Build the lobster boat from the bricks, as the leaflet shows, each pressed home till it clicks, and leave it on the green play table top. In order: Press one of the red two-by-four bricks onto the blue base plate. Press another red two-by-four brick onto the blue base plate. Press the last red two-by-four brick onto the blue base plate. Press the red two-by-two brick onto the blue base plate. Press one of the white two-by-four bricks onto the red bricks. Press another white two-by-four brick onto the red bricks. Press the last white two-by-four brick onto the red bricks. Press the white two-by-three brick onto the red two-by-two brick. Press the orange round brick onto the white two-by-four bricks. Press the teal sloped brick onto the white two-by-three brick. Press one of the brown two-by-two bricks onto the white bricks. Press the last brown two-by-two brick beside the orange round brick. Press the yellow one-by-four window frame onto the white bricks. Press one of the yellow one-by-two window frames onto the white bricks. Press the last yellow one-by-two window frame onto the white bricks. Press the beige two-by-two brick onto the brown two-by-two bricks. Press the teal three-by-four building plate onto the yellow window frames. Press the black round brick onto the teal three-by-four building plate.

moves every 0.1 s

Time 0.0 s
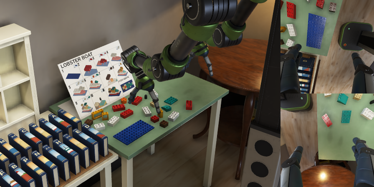C530 R575750745500600500418500557126t500425646i512574647m488574647e593672677 L504750657500600500582500443126t500575645i512426647m488426647e525667593

R500499498 L500499498t500499500i500501500m500501500
R501501493500496500500 L500499496500497500500t500491500i500509500m500509500
R503505483500490500500 L499499493500492500500t500488500i500512500m500512500
R505510469501482500500 L499499489500484500500t500489500i500511500m500511500
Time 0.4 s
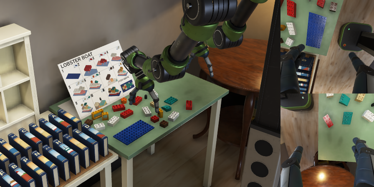C530 R575751742500600500415500553126t500425646i512574647m488574647e593673675 L504750657500600500584500446112t500565646i512436647m488436647e525668592

R508515454501474500500 L497499485500477500500t500489500i500511500m500511500
R511518442500468500500 L497498482500472500500t500489500i500511500m500511500
R512519435500464500500 L496498480501469500500t500489500i500511500m500511500
R513520432500463499500 L496498479501467500500t500489500i500511500m500511500
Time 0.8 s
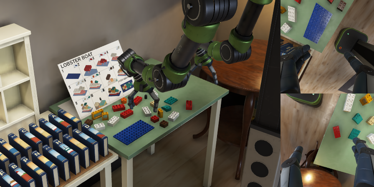C530 R578757726500600500402500522126t500425646i512574647m488574647e599682657 L503750652500600500596500473087t500552646i512449647m488449647e526673584

R514520432500462499500t500501500i500499500m500499500 L496498479501467500500t500489500i500511500m500511500
R514519434500463500500t500509500i500491500m500491500 L496498479500466500500t500489500i500511500m500511500
R514518436500464500500t500512500i500488500m500488500 L496497479500466500500t500489500i500511500m500511500
R513515443500467500500t500511500i500489500m500489500 L497497479500467500500t500489500i500512500m500512500
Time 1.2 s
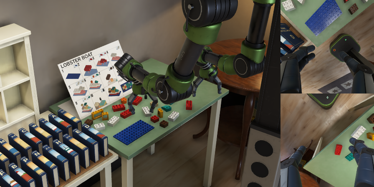C530 R582763706500600500401500483111t500435646i512563647m488563647e610686635 L502749646500600500600500509060t500539646i512462647m488462647e529678573

R511513452500472500500t500510499i500490499m500490499 L497497480500469500500t500496500i500503500m500503500
R508508467500480500500t500511500i500489500m500489500 L498497482501473500500t500489498i500508499m500508499
R505505480t500511500i500489500m500489500 L498498486501477500500t500496500i500504500m500504500
Rt500512500i500488500m500488500 L499498490500483500500t500490498i500508499m500508499
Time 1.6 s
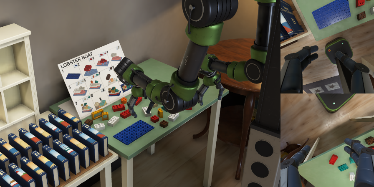C530 R585766695501600500407500462086t500448646i512551647m488551647e618685624 L501748641500600500593500537044t500530645i512469647m488469647e533682564

Rt500511500i500489500m500489500 L499499494500490500500t500478493i500518496m500518496
Rt500511500i500489500m500489500 L500499497t500494499i500505499m500505499
Rt500511500i500488500m500488500 Lt500507502i500497501m500497501
Rt500512500i500488500m500488500
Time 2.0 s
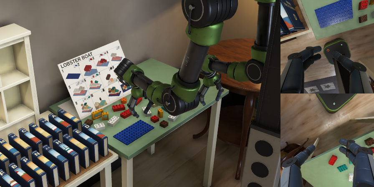C530 R585766695500600500408500462059t500461646i512537647m488537647e619685623 L501748640500600500590500543033t500525644i512475646m488475646e534682562

Rt500501500i500499500m500499500
Rt500511498i500492499m500492499
Rt500505500i500495500m500495500
Rt500511497i500491498m500491498 Li500499500m500499500
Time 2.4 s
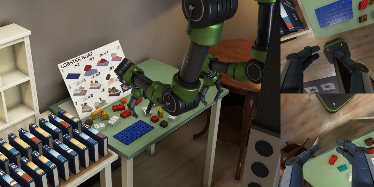C530 R585766695500600500408500462043t500470645i512530647m488530647e619685623 L501748640500600500590500543041t500530645i512472647m488472647e534682562

R500499499t500523492i500481495m500481495
Rt500499500i500500501m500500501 L501499498
Rt500492503i500505502m500505502
hold
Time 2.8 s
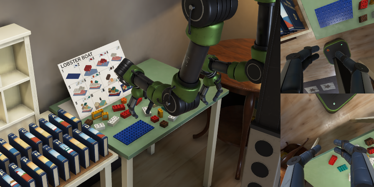C530 R585766695500600500408500462036t500473645i512526647m488526647e619685623 L501748639500600500590500543041t500530645i512471647m488471647e534683562

hold
hold
hold
B500499500
B498493503
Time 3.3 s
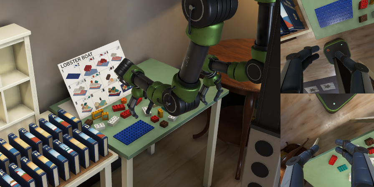C530 R585766695501600500408500462042t500470646i512529647m488529647e619685623 L501748639500600500590500543041t500530645i512471647m488471647e535683562

B496483507
B494471511
R504501502500500501500 B492460515
B489451519
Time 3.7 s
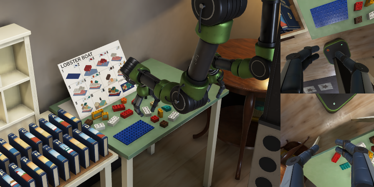C530 R590765703501600500409501458042t500470646i512529647m488529647e625685631 L508748645500600500589500546041t500530645i512471647m488471647e543683567

R503501502 B488445522
B487440523
L500500499 B487438524
B487439524
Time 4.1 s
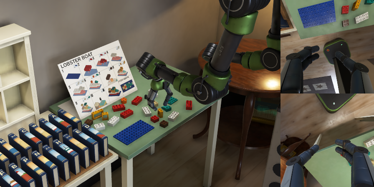C530 R600766721500600500412500452042t500470646i512529647m488529647e640685650 L523748657500600500586500552041t500530645i512471647m488471647e562683581

B488443523
B489448521
B491455518
B492464514
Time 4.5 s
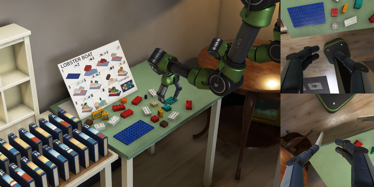C530 R607766736500600500415500447042t500470646i512529647m488529647e651685668 L534748668500600500582500557041t500530645i512471647m488471647e578682595

B494475509
B497487505
B501495502
B507498500
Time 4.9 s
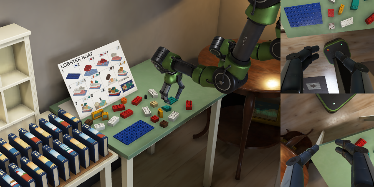C530 R609766739500600500416500446042t500470646i512529647m488529647e655685674 L536748670500600500582500558041t500530645i512471647m488471647e582683599

B515496500
B523493500
B530490500
B536488500
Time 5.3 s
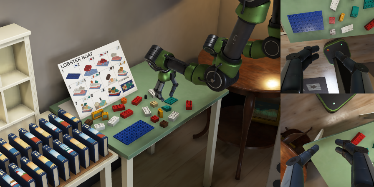C530 R601765746500600500416500446042t500470646i512529647m488529647e648685680 L528748677500600500582500558041t500530645i512471647m488471647e576683605

B543486500
B548484500
B552483500
B556482500
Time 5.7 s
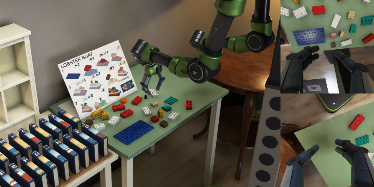C530 R585766761500600500416500446042t500470646i512529647m488529647e633685694 L512748692500600500582500558041t500530645i512471647m488471647e561682619

B560481500
B562480500
B562480500
B562480500
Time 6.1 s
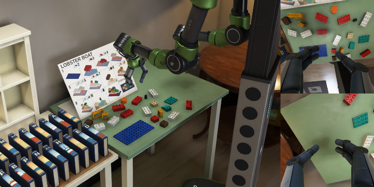C530 R565766780500600500416500446042t500470646i512529647m488529647e614685712 L492748710500600500582500558041t500530645i512471647m488471647e541682637

L501499499 B562480500
B561480500
B558481500
B554482500
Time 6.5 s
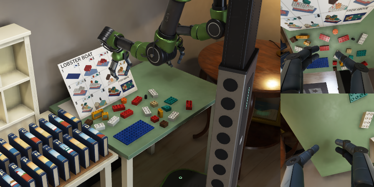C530 R546766798500600500416500446042t500470646i512529647m488529647e594685730 L473748728500600500582500558041t500530645i512471647m488471647e522683655

B549484500
B544486500
B539488500
B533489500
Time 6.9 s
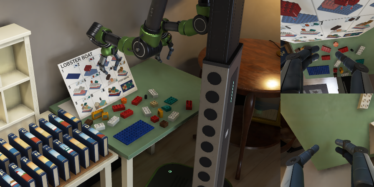C530 R532766810500600500416500446042t500470646i512529647m488529647e580685743 L459748741500600500582500558041t500530645i512471647m488471647e507683669

B526491500
B518494500
B510497500
hold
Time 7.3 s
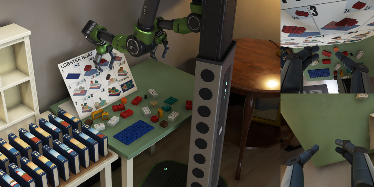C530 R526766815500600500416500446042t500470646i512529647m488529647e573685749 L453748746500600500582500558041t500530645i512471647m488471647e501683674

hold
hold
hold
hold
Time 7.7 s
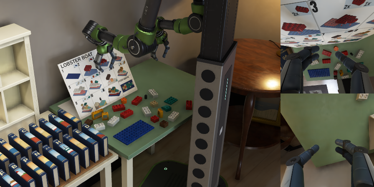C530 R527766814500600500416500446042t500470646i512529647m488529647e573685749 L454748745500600500582500558041t500530645i512471647m488471647e501683675

L509509500500497500500t500503500i500497500m500497500
L520518499500493500500t500511500i500489500m500489500
L536530497500489500500t500516500i500484500m500484500
L547538496500486500500
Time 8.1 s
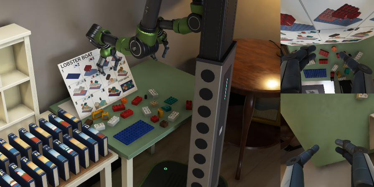C530 R527766815500600500416500446042t500470646i512529647m488529647e573685750 L460754746500600500577500564065t500542646i512460647m488460647e503683673

R502499498 L555544495500483500500t500507500
L558547494500482500500
L558548494501482500500
L558549494501482500500
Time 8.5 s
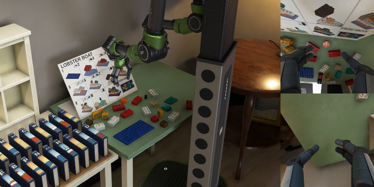C530 R527766815500600500416500446042t500470646i512529647m488529647e573685749 L477768744500600499564501577073t500546646i512455647m488455647e512685665

L556548493501482500500
L552546493501483500500
L540541494501487500500
L528535495501491500500
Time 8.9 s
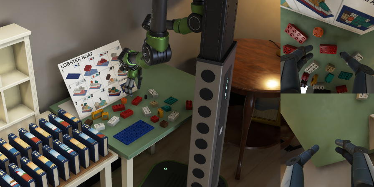C530 R527766815500600500416500446042t500470646i512529647m488529647e573685750 L492783743500600499550501586073t500546646i512455647m488455647e517686660

L514524497
L507514499
hold
hold
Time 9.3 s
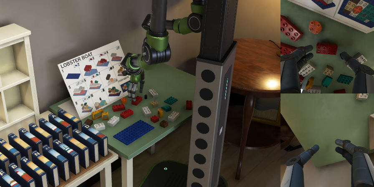C530 R527766815500600500416500446042t500470646i512529647m488529647e573685750 L495787743500600500548500588073t500546646i512455647m488455647e516686661

L501500499
hold
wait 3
L501504498
L501509496
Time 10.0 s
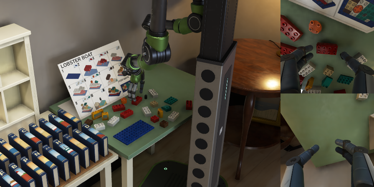C530 R527766815500600500416500446042t500470646i512529647m488529647e573685750 L495788742500600500548500588073t500546646i512455647m488455647e516686661

L501514496
L501515497
L501514498
L500510499
